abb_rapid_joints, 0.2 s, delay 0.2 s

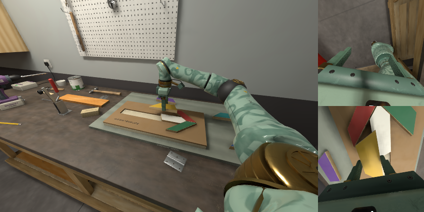R joints 106 65 -83 85 -135 128 123, 521 -441 103, -1 -2 -100, -53 85 -1, 52. L joints 164 65 -125 120 164 -123 92, 376 317 214, 0 0 -100, 0 -100 0, 110. Torso joints 259. Base. Head -43 31. Camera 165 -62 417, 62 -58 -52, -68 -73 0
T_ROB_R: MoveAbsJ [105.9,64.7,-83.1,85.4,-135.2,127.8,123.4], vmax, fine, tool0;
T_ROB_R: g_MoveTo 52.2;
T_ROB_L: MoveAbsJ [163.6,65.5,-125.3,120.3,163.9,-122.7,92.0], vmax, fine, tool0;
T_ROB_L: g_MoveTo 110.0;
Set_torso [259.0];
Set_base [0.0,0.0,0.0];
Set_head [-43.1,31.2];

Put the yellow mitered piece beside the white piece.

T_ROB_R: MoveAbsJ [104.3,52.2,-83.3,79.1,-133.8,124.4,133.3], vmax, fine, tool0;
T_ROB_R: g_MoveTo 42.4;
T_ROB_L: MoveAbsJ [163.8,65.5,-125.3,120.3,164.0,-122.7,92.0], vmax, fine, tool0;
Set_base [-0.1,0.0,0.0];
